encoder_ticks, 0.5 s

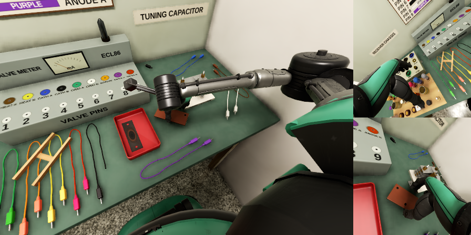R joints 75 56 -86 132 37 -106 117, 417 -198 841, 0 0 -100, 71 -71 0, 63, tips 15 8 124, 24 86 125, 7 86 125, -10 40 66, -21 39 59. L joints 85 127 -52 140 105 -65 20, 320 378 1071, 0 0 -100, -100 0 0, 96, tips 15 12 123, 21 -106 124, 4 -106 125, -13 -107 122, -28 -104 102. Torso joints 221. Base. Head -28 47. Camera 134 -37 1260, 49 -32 -81, -46 -89 7
2901,2683,1068,3549,2471,846,3382,63,15,8,124,24,86,125,7,86,125,-10,40,66,-21,39,59,3016,3498,1462,3643,3243,1303,2271,96,15,12,123,21,-106,124,4,-106,125,-13,-107,122,-28,-104,102,221,0,0,2048,1734,2583

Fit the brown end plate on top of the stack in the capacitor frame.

2880,2675,1054,3531,2444,861,3394,51,15,15,124,24,77,125,7,78,125,-10,40,66,-21,39,60,3016,3499,1462,3643,3243,1303,2271,96,15,12,123,21,-106,124,4,-106,125,-13,-107,122,-28,-104,102,221,0,0,2048,1734,2582
